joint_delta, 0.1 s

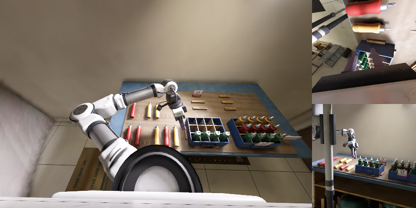R joints -57 79 92 129 -113 -82 12, 512 -135 922, -44 -37 -82, 88 2 -48, 40. Torso joints 667. Base. Camera 245 1 1451, 61 1 -79, 2 -100 0

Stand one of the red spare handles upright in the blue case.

R516557528489491499315503 T501 B500500500
